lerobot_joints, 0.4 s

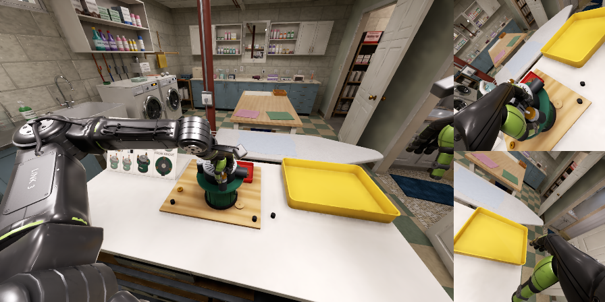R joints 118 43 -93 83 -96 81 -138, 577 -240 1209, -1 0 -100, 100 -4 -1, 96, tips 15 -12 123, 21 106 124, 4 106 125, -13 107 122, -28 104 102. L joints 119 64 -105 129 73 -76 69, 432 228 1078, -1 0 -100, -100 -3 1, 33, tips 15 -23 124, 24 -70 125, 7 -70 125, -10 -41 65, -21 -39 59. Torso joints 434. Base. Camera 100 40 1424, 74 39 -55, 47 -88 0
{"right_j1.pos": 118.2, "right_j2.pos": 43.4, "right_j3.pos": -93.1, "right_j4.pos": 83.3, "right_j5.pos": -96.2, "right_j6.pos": 81.3, "right_j7.pos": -137.7, "right_grip.pos": 100, "right_thumb_x.pos": 15.0, "right_thumb_y.pos": -12.0, "right_thumb_z.pos": 123.1, "right_index_x.pos": 21.1, "right_index_y.pos": 105.6, "right_index_z.pos": 124.2, "right_middle_x.pos": 4.0, "right_middle_y.pos": 106.3, "right_middle_z.pos": 125.3, "right_ring_x.pos": -12.5, "right_ring_y.pos": 106.7, "right_ring_z.pos": 121.6, "right_little_x.pos": -28.1, "right_little_y.pos": 104.4, "right_little_z.pos": 102.2, "left_j1.pos": 119.2, "left_j2.pos": 63.8, "left_j3.pos": -105.4, "left_j4.pos": 129.0, "left_j5.pos": 72.8, "left_j6.pos": -76.1, "left_j7.pos": 69.3, "left_grip.pos": 34, "left_thumb_x.pos": 15.2, "left_thumb_y.pos": -22.6, "left_thumb_z.pos": 123.9, "left_index_x.pos": 24.0, "left_index_y.pos": -70.3, "left_index_z.pos": 125.1, "left_middle_x.pos": 6.7, "left_middle_y.pos": -69.8, "left_middle_z.pos": 124.7, "left_ring_x.pos": -9.6, "left_ring_y.pos": -40.5, "left_ring_z.pos": 65.2, "left_little_x.pos": -21.4, "left_little_y.pos": -39.3, "left_little_z.pos": 59.2, "t1.pos": 434.4, "forward.pos": 0.0, "left.pos": 0.0, "turn_left.pos": 0.0}

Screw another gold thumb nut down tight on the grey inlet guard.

{"right_j1.pos": 118.3, "right_j2.pos": 43.4, "right_j3.pos": -93.0, "right_j4.pos": 83.5, "right_j5.pos": -96.1, "right_j6.pos": 81.5, "right_j7.pos": -137.6, "right_grip.pos": 100, "right_thumb_x.pos": 14.9, "right_thumb_y.pos": -12.0, "right_thumb_z.pos": 123.1, "right_index_x.pos": 21.1, "right_index_y.pos": 105.6, "right_index_z.pos": 124.3, "right_middle_x.pos": 3.9, "right_middle_y.pos": 106.3, "right_middle_z.pos": 125.3, "right_ring_x.pos": -12.6, "right_ring_y.pos": 106.7, "right_ring_z.pos": 121.6, "right_little_x.pos": -28.2, "right_little_y.pos": 104.3, "right_little_z.pos": 102.2, "left_j1.pos": 120.9, "left_j2.pos": 44.4, "left_j3.pos": -109.4, "left_j4.pos": 121.6, "left_j5.pos": 79.9, "left_j6.pos": -103.0, "left_j7.pos": 122.7, "left_grip.pos": 35, "left_thumb_x.pos": 15.4, "left_thumb_y.pos": -21.8, "left_thumb_z.pos": 123.9, "left_index_x.pos": 24.0, "left_index_y.pos": -71.3, "left_index_z.pos": 125.8, "left_middle_x.pos": 6.0, "left_middle_y.pos": -71.4, "left_middle_z.pos": 125.4, "left_ring_x.pos": -9.7, "left_ring_y.pos": -40.7, "left_ring_z.pos": 65.4, "left_little_x.pos": -21.6, "left_little_y.pos": -39.4, "left_little_z.pos": 59.5, "t1.pos": 433.8, "forward.pos": 0.1, "left.pos": 0.0, "turn_left.pos": 0.0}
